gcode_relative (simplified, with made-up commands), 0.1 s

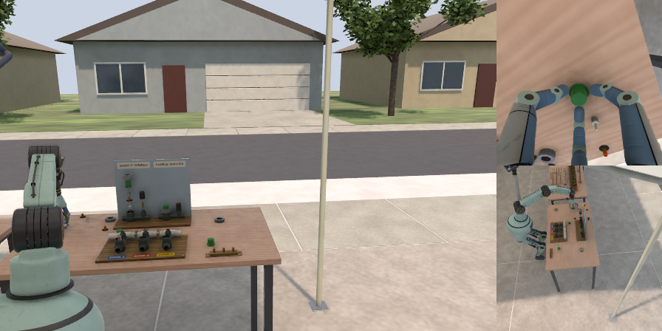R 594 249 29, 0 0 -100, 86 50 0, 38, tips 0 -27 147, 24 14 147, -24 14 147. Base. Camera -1051 -534 685, 97 -4 -23, -4 -100 -1

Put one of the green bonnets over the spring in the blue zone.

G91 G1 X0.0 Y0.0 Z0.0 A0.0 B0.0 C0.0 S32.4
M100 (thumb) 0.0 5.0 -0.2
M100 (index) -4.9 -3.0 -0.1
M100 (middle) 5.6 -3.4 0.2
